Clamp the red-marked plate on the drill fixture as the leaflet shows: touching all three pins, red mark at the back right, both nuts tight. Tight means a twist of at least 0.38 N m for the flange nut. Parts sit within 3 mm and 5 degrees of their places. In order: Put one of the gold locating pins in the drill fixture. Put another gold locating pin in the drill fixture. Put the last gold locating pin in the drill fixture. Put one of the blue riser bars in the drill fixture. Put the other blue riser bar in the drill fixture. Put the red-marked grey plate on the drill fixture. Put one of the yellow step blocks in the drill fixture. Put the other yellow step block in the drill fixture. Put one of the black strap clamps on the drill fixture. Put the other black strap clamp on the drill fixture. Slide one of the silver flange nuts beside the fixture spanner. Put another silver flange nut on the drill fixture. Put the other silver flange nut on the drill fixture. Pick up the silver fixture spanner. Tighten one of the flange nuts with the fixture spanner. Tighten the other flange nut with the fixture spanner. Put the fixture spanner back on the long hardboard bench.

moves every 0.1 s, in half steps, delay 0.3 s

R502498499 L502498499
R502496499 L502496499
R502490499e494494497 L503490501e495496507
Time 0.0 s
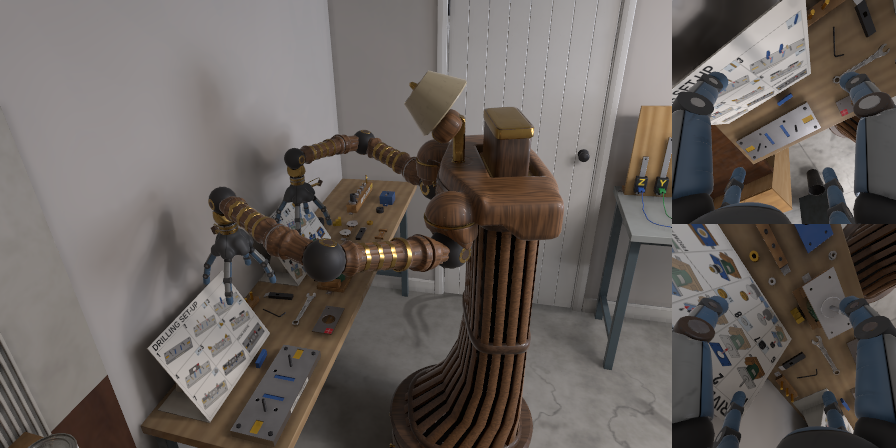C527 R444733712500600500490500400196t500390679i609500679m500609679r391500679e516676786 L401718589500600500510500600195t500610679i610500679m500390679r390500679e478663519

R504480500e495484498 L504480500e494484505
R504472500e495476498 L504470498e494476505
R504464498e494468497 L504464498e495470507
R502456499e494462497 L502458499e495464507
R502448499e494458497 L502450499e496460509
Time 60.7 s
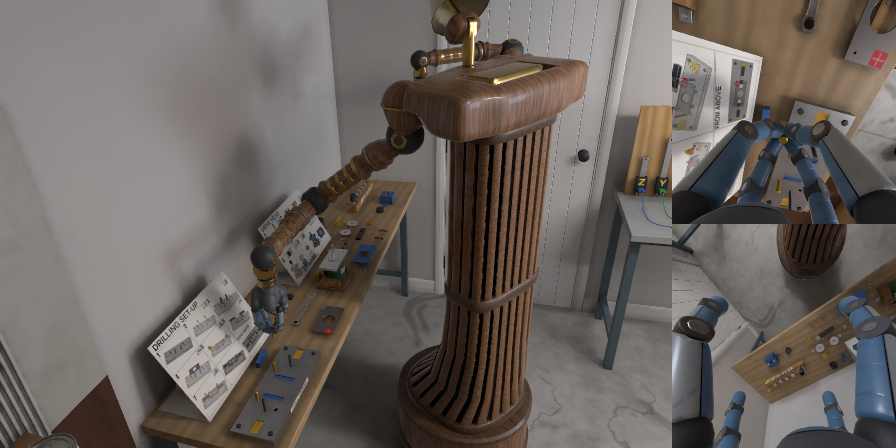C527 R580667803500600500401500516196t500390679i609500679m500609679r391500679e683599821 L422768583496600502576502565006t500512679i513500678m500487679r488500678e460697678

L508500394e481492411
L509500396e485490411
L509500396e489488409
L509502396e492486407
L509502396e499484406
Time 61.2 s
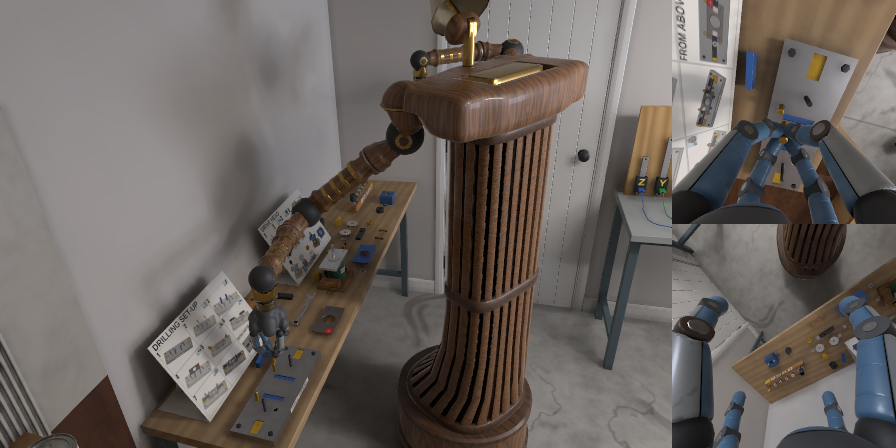C527 R580667803500600500401500516196t500390679i609500679m500609679r391500679e683599821 L425769554496600502576501565006t500512679i513500678m500487679r488500678e454695652

L510508398e505482405
L508518406
L505538436
L503552471
L501534493
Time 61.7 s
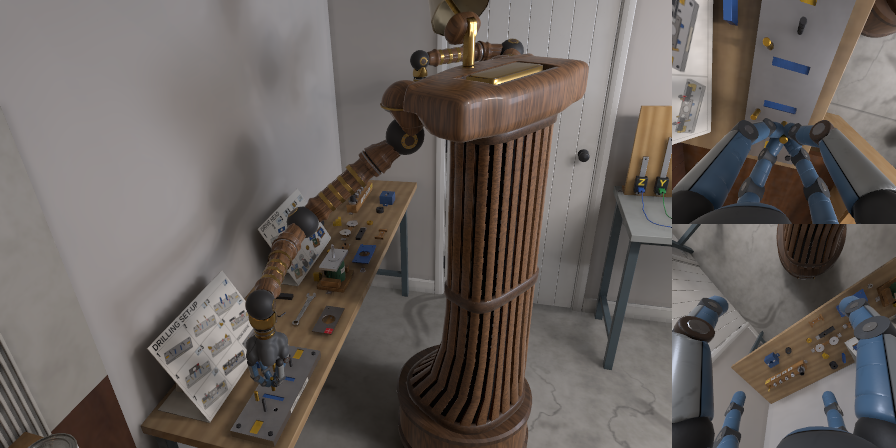C527 R580667803500600500401500516196t500390679i609500679m500609679r391500679e683599821 L427771528496600503576501565006t500512679i513500678m500487679r488500678e454691629

hold
L499498503
hold
hold
hold
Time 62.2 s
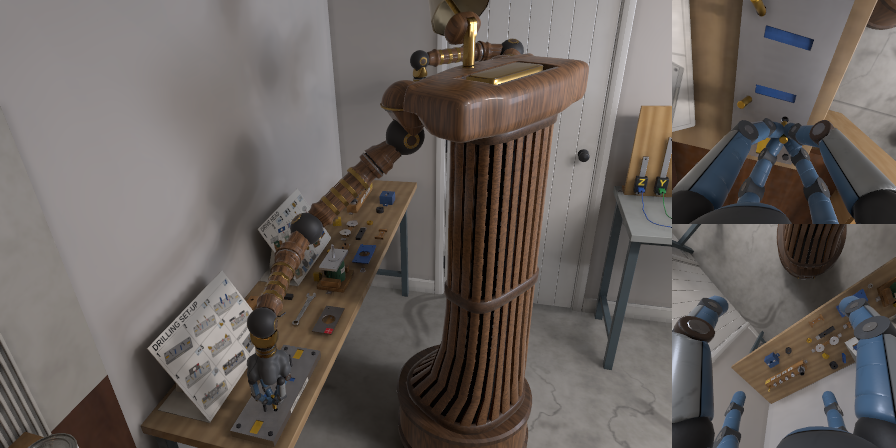C527 R580667803501600500401501516196t500390679i609500679m500609679r391500679e683599821 L427779521496600502576502565006t500512679i513500678m500487679r488500678e458691618

hold
L502500499502500499500
L502502499505500497500
L502502499505500497500
L499502498504500498500
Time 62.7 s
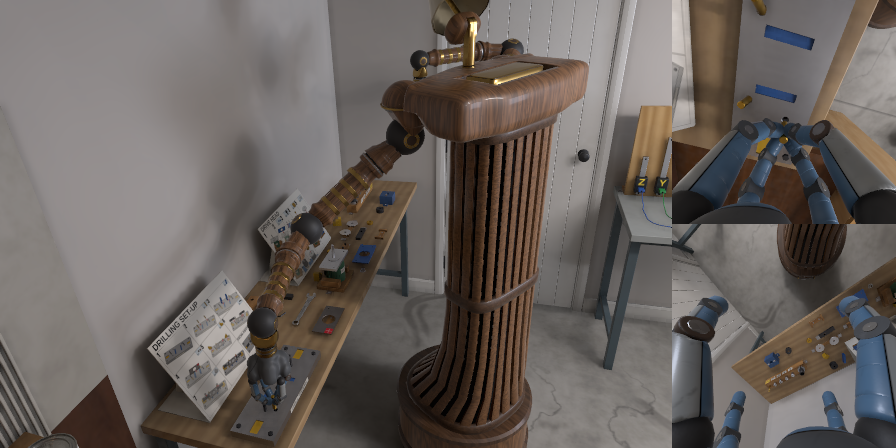C527 R580667803501600500401501516196t500390679i609500679m500609679r391500679e683599821 L427780521496600502576502565006t500512679i513500678m500487679r488500678e458692618

L500506500
L503506501
L503508501
L502508499
L504508498
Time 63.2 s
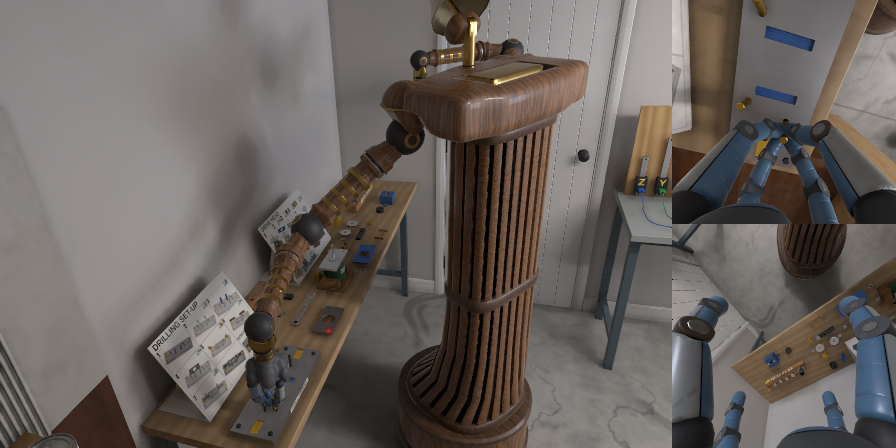C527 R580667803501600500401501516196t500390679i609500679m500609679r391500679e683599821 L427782521498600505576498565006t500512679i513500678m500487679r488500678e459691615

L504512500
L502498499
hold
hold
hold
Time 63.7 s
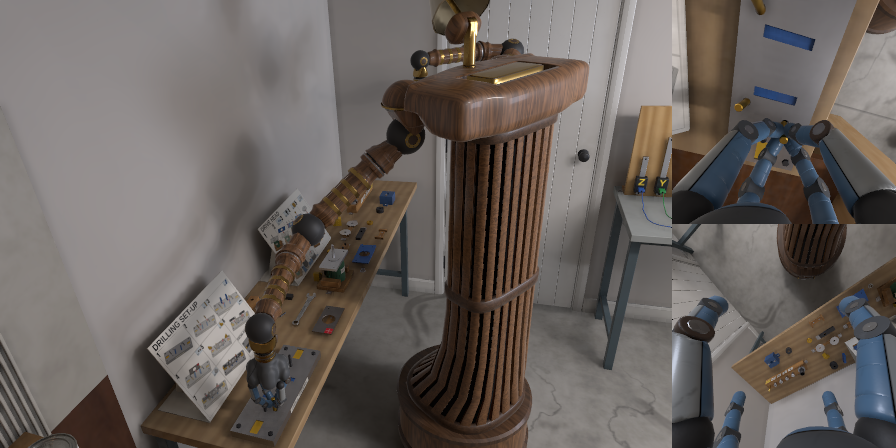C527 R581667804500600500401500516196t500390679i609500679m500609679r391500679e683599821 L427782521497600505576499565006t500512679i513500678m500487679r488500678e459691614

hold
hold
L503500501
L503502501
L503504501t500485491i481501488m502521487
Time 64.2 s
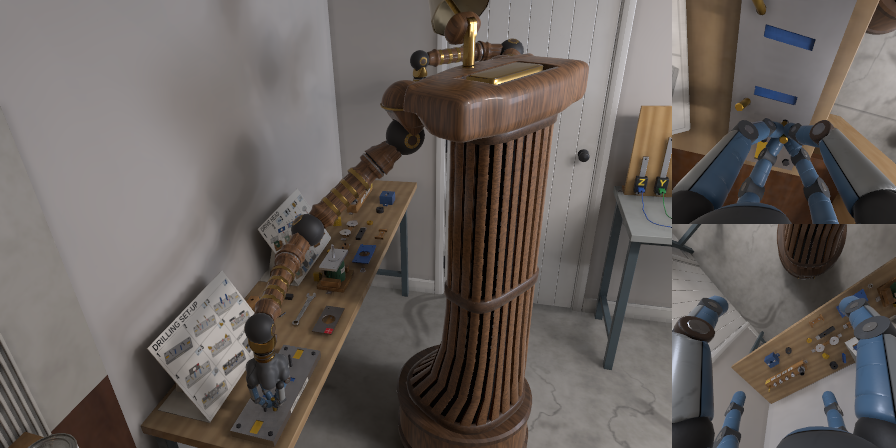C527 R580667803501600500401501516196t500390679i609500679m500609679r391500679e683599821 L427782521498600505576499565006t500512679i513500678m500487679r488500678e459691614

hold
hold
hold
L502500499
L504500500
L504500500
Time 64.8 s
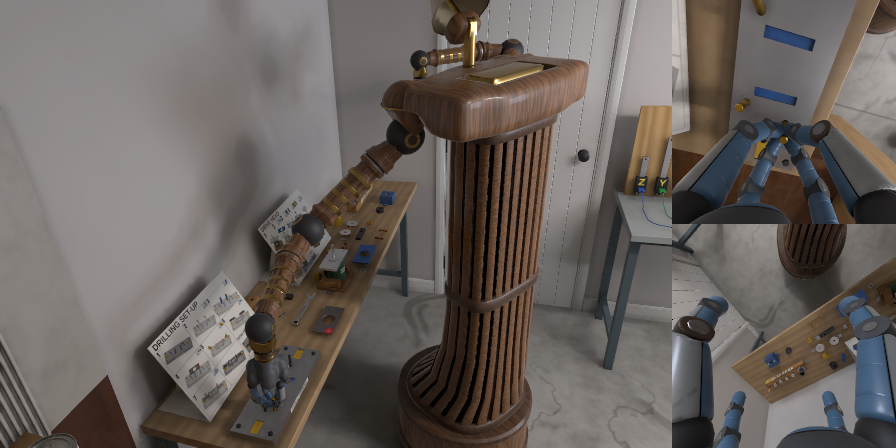C527 R580667803501600500401501516196t500390679i609500679m500609679r391500679e683599821 L427782521497600505576499565006t500512679i513500678m500487679r488500678e459691615

L502498499
L501498497
L502502499
hold
hold
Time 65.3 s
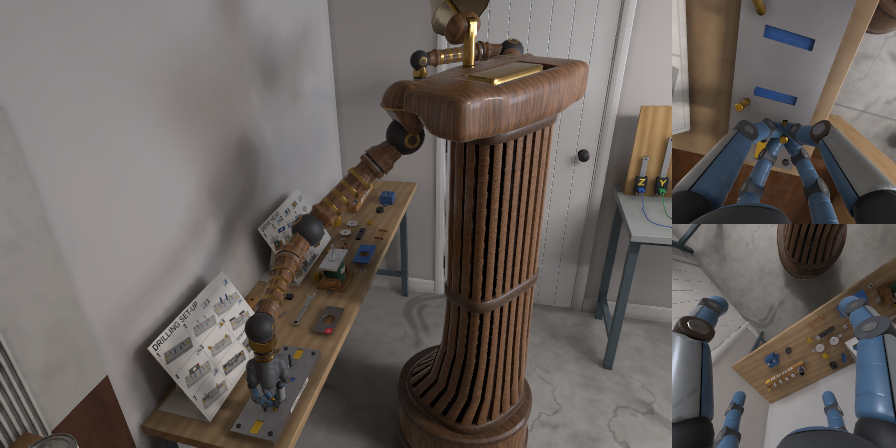C527 R580667803501600500401501516196t500390679i609500679m500609679r391500679e683599821 L427782521498600505576499565006t500512679i513500678m500487679r488500678e459691614

L504504498
L500500500
hold
hold
L502498504
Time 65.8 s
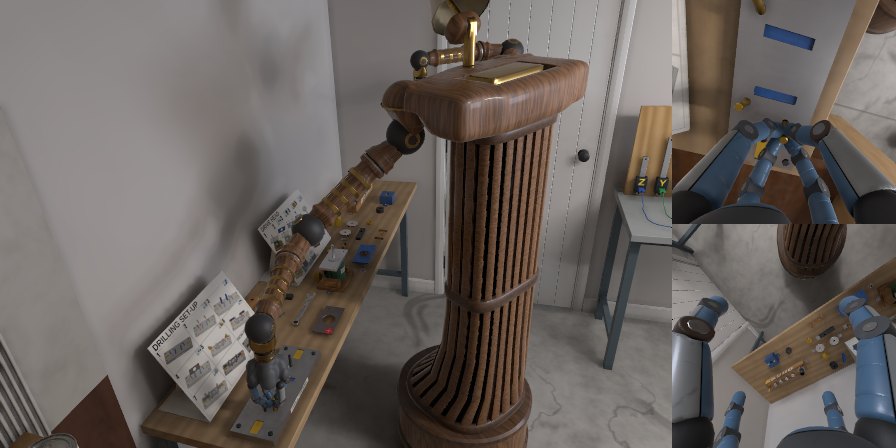C527 R580667803501600500401500516196t500390679i609500679m500609679r391500679e683599821 L427782521497600505576499565006t500512679i513500678m500487679r488500678e459691614

hold
L505498502
L507496501
hold
L504500498
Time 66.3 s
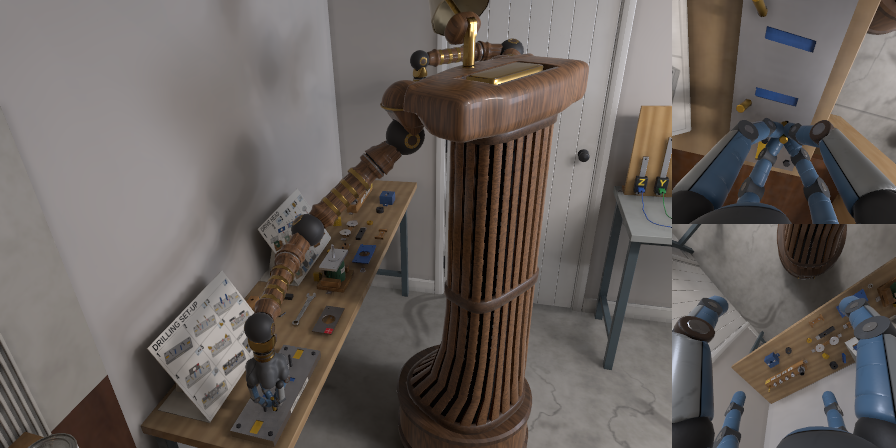C527 R580667803501600500401501516196t500390679i609500679m500609679r391500679e683599821 L427782522498600505576499565006t500512679i513500678m500487679r488500678e459691615

L504504498
L504506498
L502506499
L501504502
L501504502
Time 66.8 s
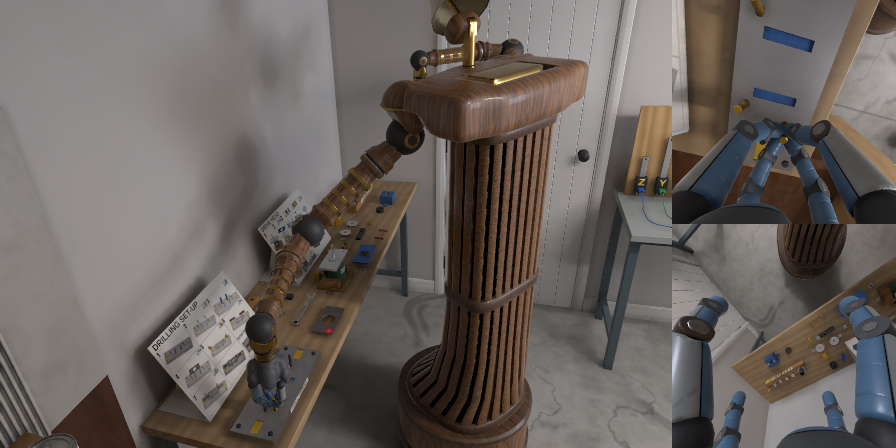C527 R580667803501600500401501516196t500390679i609500679m500609679r391500679e683599821 L427783522498600505576499565006t500512679i513500678m500487679r488500678e459692615

L503506501
L503506501t501485490i481500488r518501489
L502506499
L502506499500500500500
L503506501499500498500
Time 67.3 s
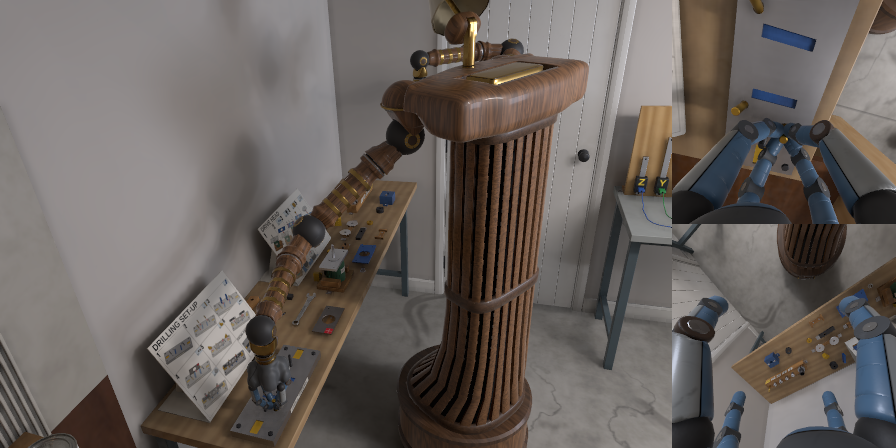C527 R580667803501600500401501516196t500390679i609500679m500609679r391500679e683599821 L427785522498600505576499565006t500512679i513500678m500487679r488500678e460692615

L503506501
L503508501
hold
L502510499
L502508499
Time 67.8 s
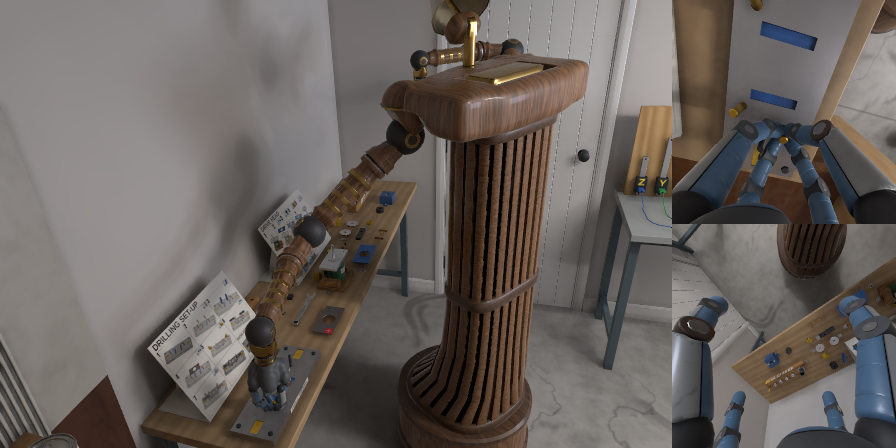C527 R580667804500600500401500516196t500390679i609500679m500609679r391500679e683599821 L427786522499600504576498565006t500512678i513500678m500487679r488500678e461693614

L503508501498500501500
hold
L503506501
L502500499
hold
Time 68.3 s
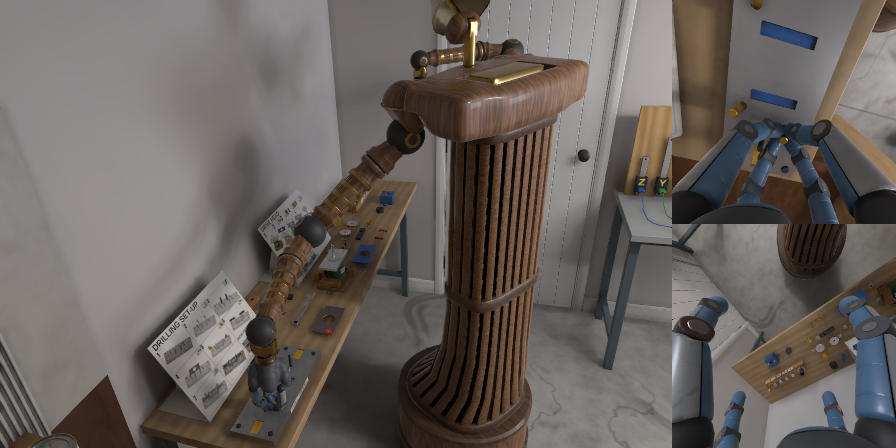C527 R580667803500600500401500516196t500390679i609500679m500609679r391500679e683599821 L427786522498600503576499565006t500512678i513500678m500487679r488500678e461693615

L502500499
hold
hold
Lt501487493i484500491m501517490r515500491
Lt500494497i493500496m501508496r507500496
Lt500501500i501500500m500499500r499500500
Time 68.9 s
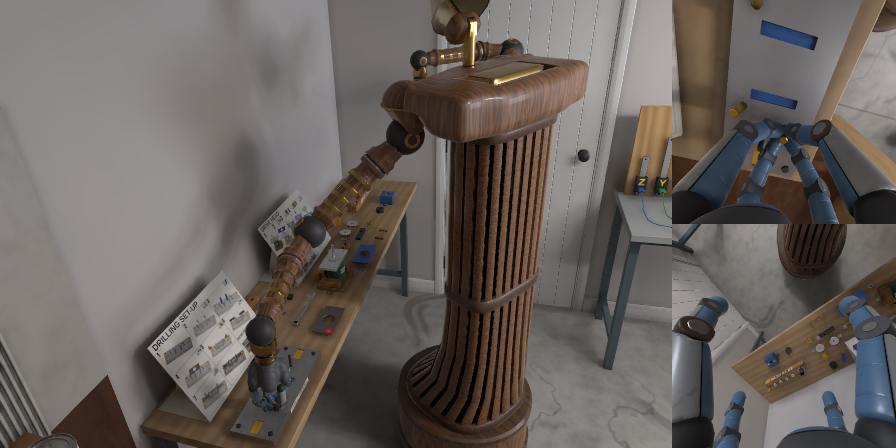C527 R580667803501600500401501516196t500390679i609500679m500609679r391500679e683599821 L427786522498600504576499565006t500512678i513500678m500487679r488500678e460693615

Lr499500500
Lt500502500i501500500m500498500r498500500
Li502500500m500498500r498500500
Lt500504500i504500500m500495500r496500500
Lt500505500i505500500m500495500r495500500
hold
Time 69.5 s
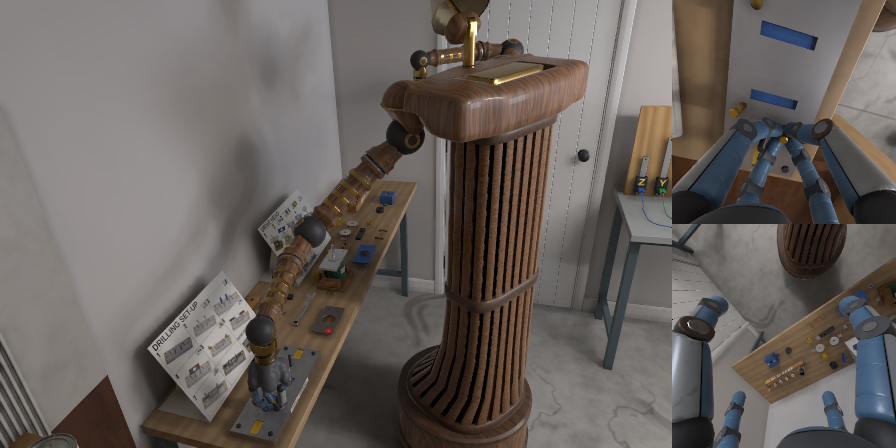C527 R580667803501600500401501516196t500390679i609500679m500609679r391500679e683599821 L427786522498600504576499565010t500515679i515500679m500485679r486500678e460693615

Li502500500
hold
hold
hold
hold
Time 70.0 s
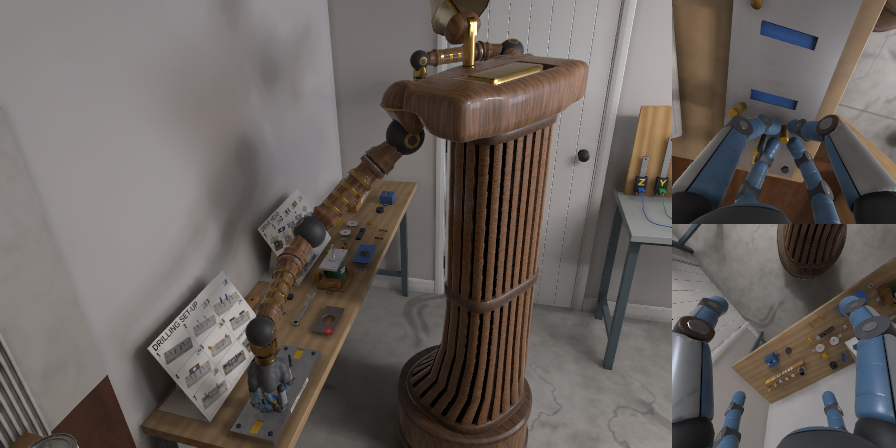C527 R580667803501600500401501516196t500390679i609500679m500609679r391500679e683599821 L427786522498600504576499565021t500520679i520500679m500480679r480500678e461693615

hold
L503470501t500506500i506500500m500494499r494500500
L503440501t500510500i510500500m500490499r490500500
L502420504m500491500
L500416513e474476527
L489434540501502502500
L477462568501506502500
L474488585501508502500
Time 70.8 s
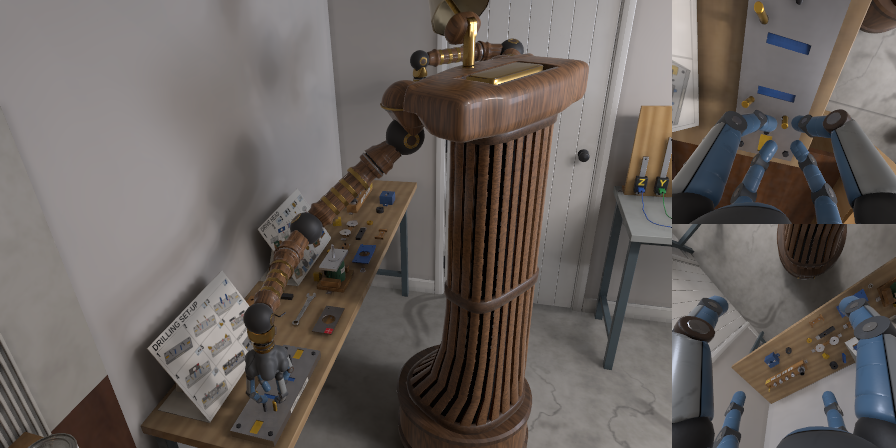C527 R580667803501600500401501516196t500390679i609500679m500609679r391500679e683599821 L427773522498600503576500565038t500529679i528500678m500471678r472500678e458691619

L473502591502508504500e498516582
L473506591502508504500e499512581
L472504589501508502500e503512580
L474504588501508502500e508514577
L472506589500508504500e513514577
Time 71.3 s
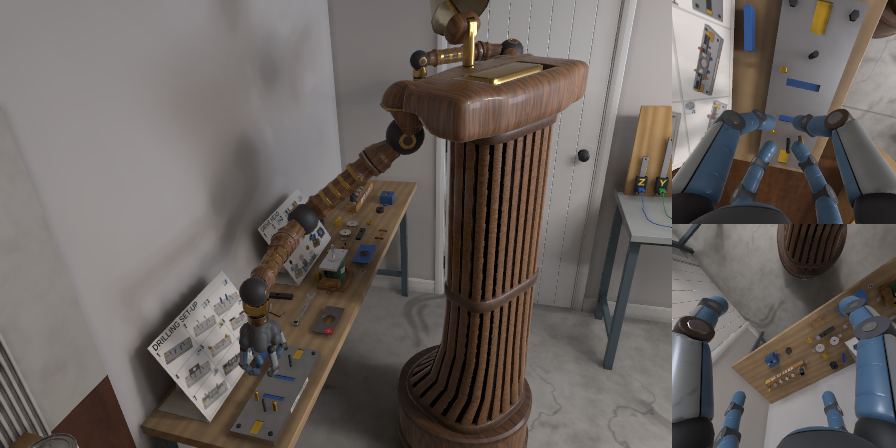C527 R580667803501600500401501516196t500390679i609500679m500609679r391500679e683599821 L419767546494600503580503560040t500530679i530500679m500470679r470500678e454693642

L472512589500508504500e515512573
L473516586502508504500e517512568
L478516575502508504500e516512557
L482514557501506502500e514508545
L491508531
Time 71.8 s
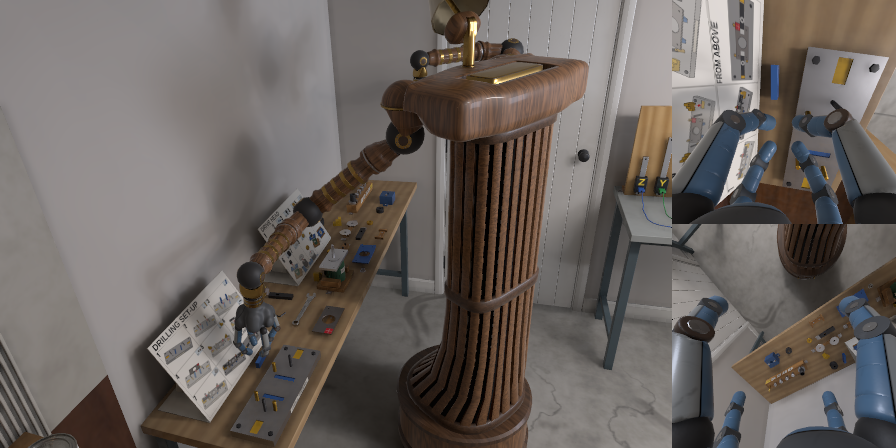C527 R580667803501600500401501516196t500390679i609500679m500609679r391500679e683599821 L410770571491600503584506554040t500530679i530500679m500470679r470500678e457697663

hold
hold
hold
L502520499
L503544501
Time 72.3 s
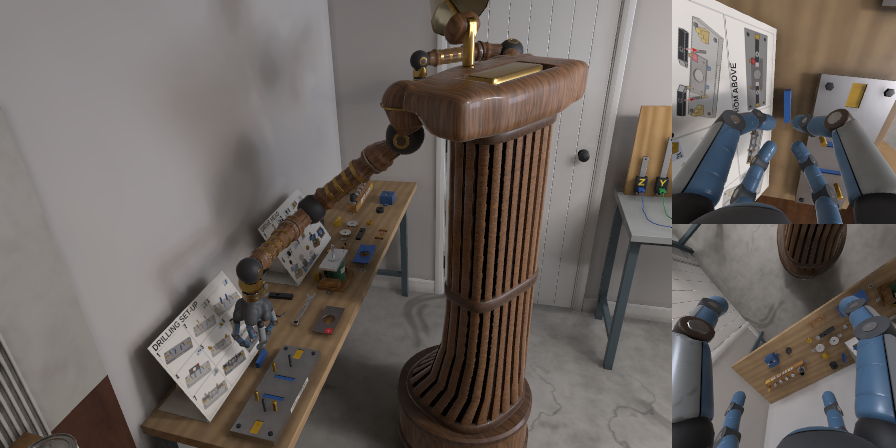C527 R580667803501600500401501516196t500390679i609500679m500609679r391500679e683599821 L407772578490599503585507552040t500530679i530500679m500470679r470500678e459698669

L504560503501498502500
L503566501
L504556500e511514494
L504542500e507508496
L503530501
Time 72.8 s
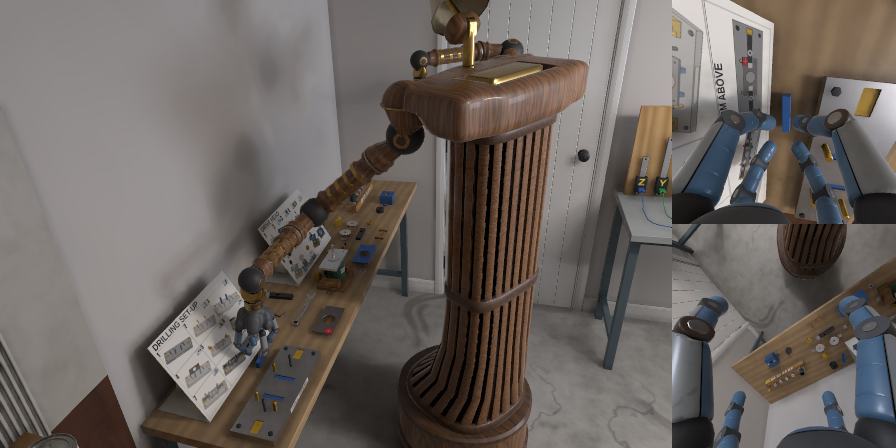C527 R580667803501600500401501516196t500390679i609500679m500609679r391500679e683599821 L407783579490599504585506552040t500530679i530500679m500470679r470500678e461701668

L503522501
L502510499
hold
hold
hold
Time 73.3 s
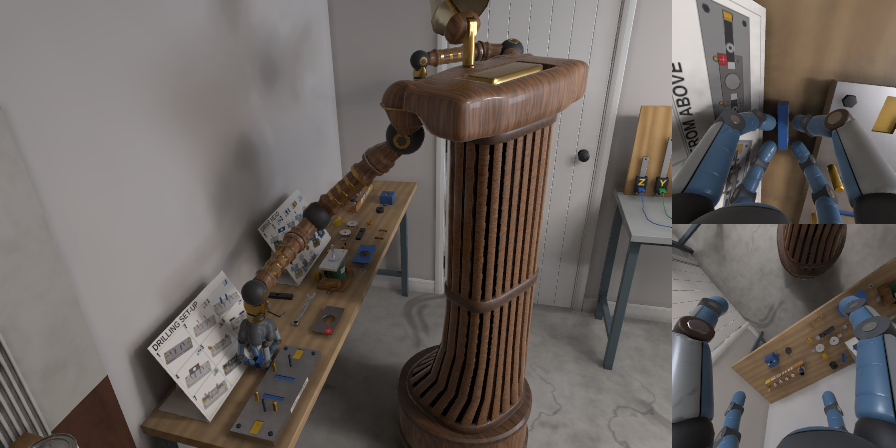C527 R580667803501600500401501516196t500390679i609500679m500609679r391500679e683599821 L407793579490599504585506552040t500530679i530500679m500470679r470500678e464704665

Lt500495500i496500500m500505500r504500500
hold
Lt500495500i496500500m500505500r504500500
Lt500495500i495500500m500505500r504500500
Lt500495500m500505500r504500500
Lt500495500i495500500m500506500r504500500
Lt500495500i495500500m500503500r505500500
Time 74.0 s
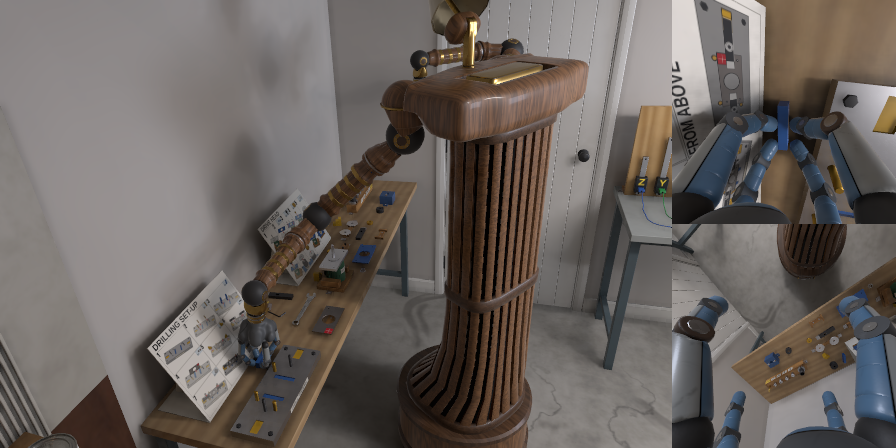C527 R580667803501600500401501516196t500390679i609500679m500609679r391500679e683599821 L407793579490599504585507552030t500525679i526500679m500475679r474500679e464704665

Lt500501500i500500499m499500499r505500500
Lt500501499i501500499r505500500
Lt500494497i492500496m499510496r505500497
Lt500489495i485500493m499516493r511500493
Lt500486493i480500490m499521489r517499489
Li483502491m498518490
